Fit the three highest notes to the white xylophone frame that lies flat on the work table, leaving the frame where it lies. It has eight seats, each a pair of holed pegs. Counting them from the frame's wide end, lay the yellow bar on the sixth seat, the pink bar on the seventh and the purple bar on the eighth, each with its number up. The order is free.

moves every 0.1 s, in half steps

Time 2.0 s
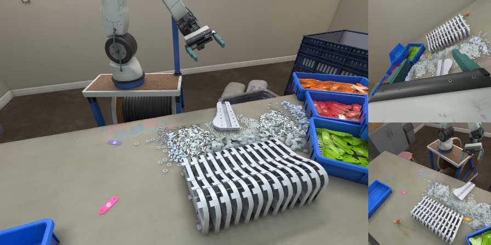C537 R521556434538529412410533472110

R500500500500500500460
R498502495500500500460
R495506487500500500460
R490514469501504503500
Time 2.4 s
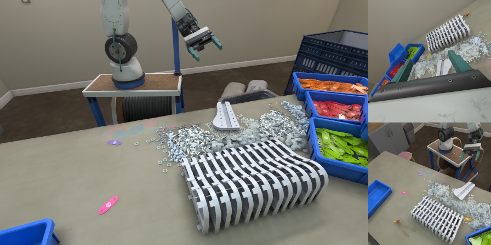C537 R521557432537529412410533473075

R484522448505512504460
R483530428507520508460
R483538415512526512476
R494544409515530511500
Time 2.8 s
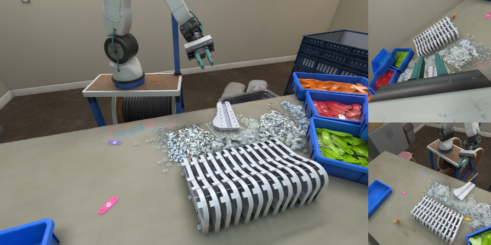C537 R517564415521538410405528490026

R510544408515530511500
R530544412515530511500
R546542420515530509500
R561538431516530508500
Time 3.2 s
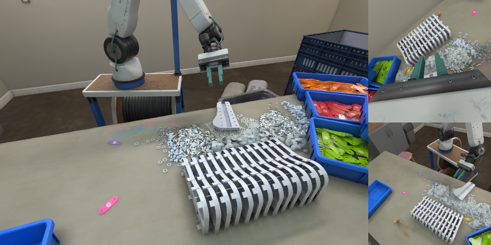C537 R525574396497549413403520515026

R570534440517530506500
R579532449518528504500
R585530456518528504500
R590526463516528503500
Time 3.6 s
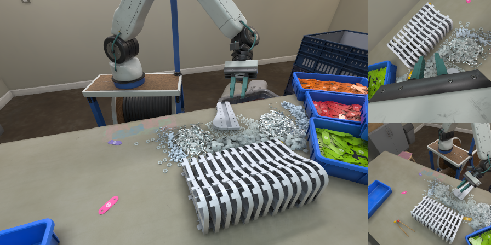C537 R540580387478559422408514536026

R591526466517526501500
R591528466518526500500
R591530466517528497500
R589536465518528495500
